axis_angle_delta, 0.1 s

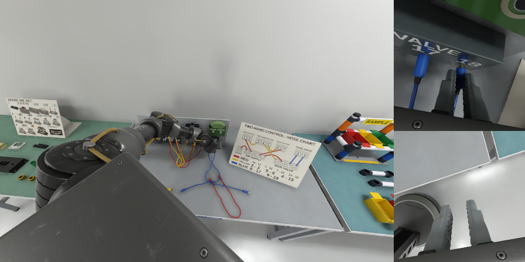R 516 -382 345, 22 12 -97, 48 -88 0, 20. L 638 313 59, 60 15 -79, 53 -81 25, 11. Base. Head 39 46. Camera 109 49 809, 54 44 -72, 63 -78 0

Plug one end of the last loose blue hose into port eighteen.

right position: 0.2 0.1 -0.1; rotation: -0.34 0.94 0.01 0.1
left position: 1.4 0.8 0.0; rotation: 0.20 -0.89 0.41 1.2; gripper: 0.0
base: 0.0 0.0 0.0
head: -0.1 0.0
